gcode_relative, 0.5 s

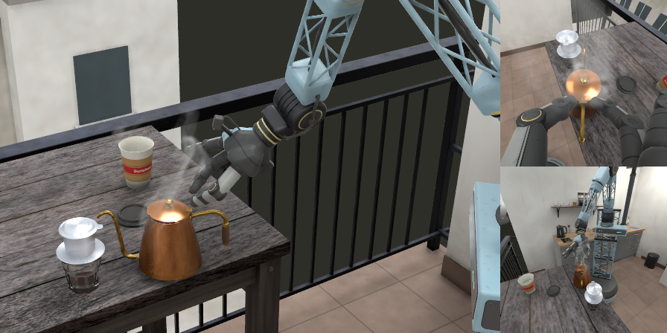R 716 -114 1177, 69 24 -68, 32 -95 -1, 24, tips 0 -25 176, 30 125 157, 0 23 178, -30 124 157. Camera 317 1315 2062, 18 -86 -49, -98 -21 2

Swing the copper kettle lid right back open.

G91 G1 X34.3 Y11.7 Z1.7 A-5.0 B14.7 C-0.5 S27.5
